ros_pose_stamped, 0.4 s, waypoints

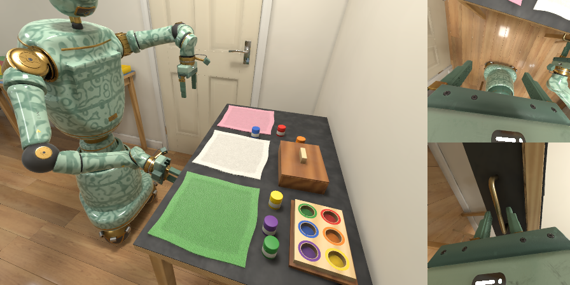R 621 -203 721, 96 -1 -28, 28 0 96, 32. L 517 132 951, 0 0 -100, 0 -100 0, 110. Base. Camera 907 -728 1298, -24 79 -56, 95 30 1
right_pose: {position: {x: 0.6211, y: -0.2034, z: 0.7206}, orientation: {x: 0.569, y: 0.561, z: 0.422, w: 0.428}}
right_gripper: {position: 0.0321}
left_pose: {position: {x: 0.5174, y: 0.1323, z: 0.9514}, orientation: {x: 1.000, y: 0.000, z: 0.000, w: 0.000}}
left_gripper: {position: 0.1100}
base: {forward: 0.0000, left: 0.0000, turn_left: 0.000}

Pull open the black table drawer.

right_pose: {position: {x: 0.6197, y: -0.2032, z: 0.7212}, orientation: {x: 0.568, y: 0.561, z: 0.423, w: 0.429}}
right_gripper: {position: 0.0001}
base: {forward: 0.0001, left: -0.0001, turn_left: 0.000}
